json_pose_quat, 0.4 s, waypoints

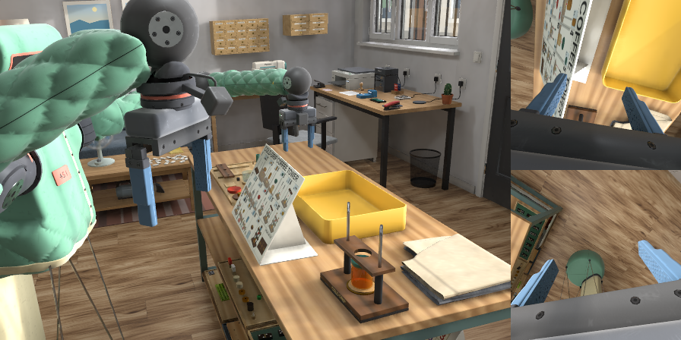R 587 -654 520, 0 0 -100, -43 -90 0, 110. L 801 265 322, 0 1 -100, 94 34 0, 76. Base. Camera 707 -1216 742, -3 95 -32, 100 2 -5
{"right": {"position": [0.587, -0.654, 0.520], "rotation": [0.000, -0.975, 0.222, 0.002], "gripper": 0.110}, "left": {"position": [0.801, 0.265, 0.322], "rotation": [0.002, -0.573, -0.820, -0.003], "gripper": 0.076}, "base": [0.000, 0.000, 0.000]}

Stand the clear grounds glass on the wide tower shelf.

{"right": {"position": [0.587, -0.653, 0.520]}, "left": {"position": [0.749, 0.405, 0.321], "rotation": [0.003, -0.573, -0.819, -0.002]}}
